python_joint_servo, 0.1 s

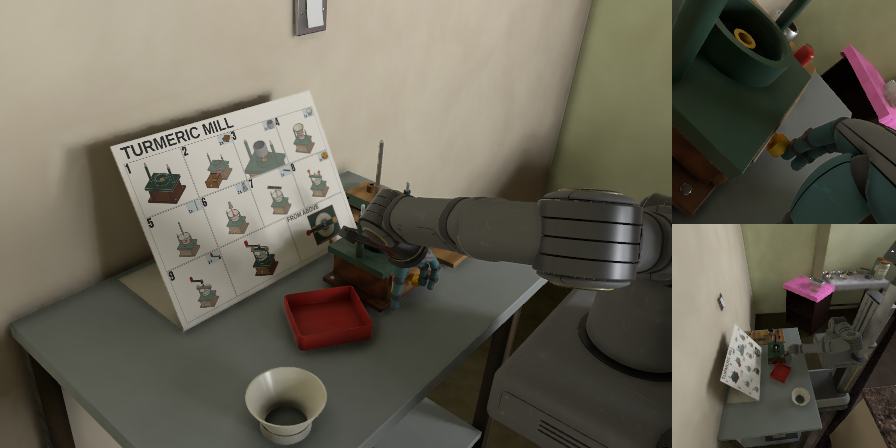R joints 91 -67 106 118 35 57 88, 391 49 42, 0 0 -100, -1 -100 0, 74, tips 13 -4 104, 17 83 105, 3 83 105. Torso joints 537. Base. Camera -28 766 640, 55 -67 -50, -76 -65 5
arm.servo_j([1.594, -1.171, 1.857, 2.068, 0.603, 0.992, 1.540])
arm.gripper.move(0.074)
arm.move_thumb(0.013, -0.004, 0.104)
arm.move_index(0.017, 0.083, 0.105)
arm.move_middle(0.003, 0.083, 0.105)
torso.move(0.537)
base.move(0.000, 0.000, 0.000)

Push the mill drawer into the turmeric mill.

arm.servo_j([1.543, -1.148, 1.829, 2.121, 0.593, 0.993, 1.537])
arm.move_index(0.018, 0.083, 0.106)
